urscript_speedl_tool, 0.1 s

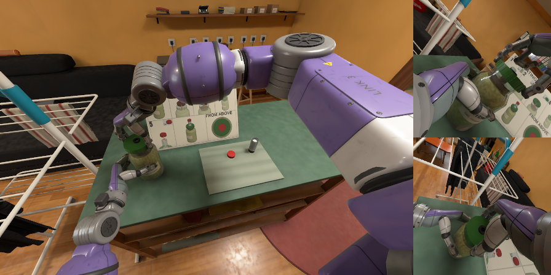R -223 319 308, 0 100 0, -95 0 33, 77, tips 15 0 124, 24 92 125, 7 93 125, -10 40 66. L -227 404 302, 60 14 79, 80 0 -61, 89, tips 15 4 125, 21 -101 126, 4 -100 126, -13 -99 123. Base. Head -23 44. Camera 495, 0 70 71, 100 0 0

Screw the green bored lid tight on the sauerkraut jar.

speedl(in_tool([0.005, -0.002, 0.002, -0.01, 0.02, 1.75]), a=5) # right
rq_move(98) # right
set_thumb([0.004, 0.116, -0.005]) # right
set_index([-0.002, -0.057, 0.004]) # right
set_middle([0.000, -0.055, -0.005]) # right
set_ring([0.000, 0.000, -0.016]) # right
speedl(in_tool([0.000, 0.000, 0.000, 0.00, 0.00, 0.00]), a=5) # left
rq_move(56) # left
set_thumb([0.000, 0.000, 0.000]) # left
set_index([0.000, 0.000, 0.000]) # left
set_middle([0.000, 0.000, 0.000]) # left
set_ring([0.000, 0.000, 0.000]) # left
set_base([0.000, 0.000, 0.00])
set_head([0.00, 0.00])
